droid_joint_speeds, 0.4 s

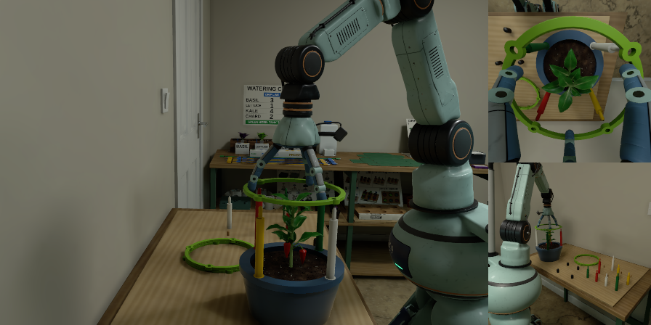R joints -33 12 105 -5 56 -24, 372 241 1045, 0 0 -100, 50 87 0, 142, tips 0 -83 145, 76 43 144, -77 44 143. Torso joints 272. Base. Camera 458 1079 1257, 2 -98 -19, -100 -3 2

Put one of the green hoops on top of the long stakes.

[0.00, 0.04, 0.02, -0.02, -0.03, 0.00, 0.00, 0.000, -0.002, -0.002, 0.000, 0.003, 0.000, 0.000, 0.000, 0.000, 0.000, 0.000, 0.000, 0.000]
